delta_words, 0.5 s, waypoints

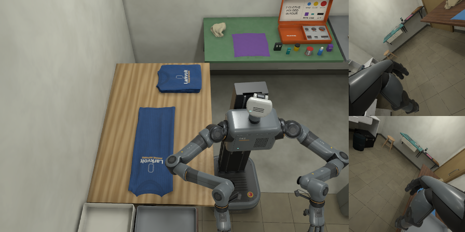R 176 1511 385, 0 100 -1, 4 -1 -100, 75, tips 17 1 123, 28 92 125, 6 92 125, -17 93 121. L 592 1514 402, 1 100 0, -3 0 100, 75, tips 17 -1 124, 28 -92 125, 6 -92 124, -17 -93 121. Base. Camera 1758, -4 81 58, 100 5 0

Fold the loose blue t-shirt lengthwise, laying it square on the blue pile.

R up 1 away 2 tipaway 0 open 1t500500500i500500500m500500500r500500500 L up 1 away 1 tipaway 0t500499500i500500500m500500500r500500500 B416500501
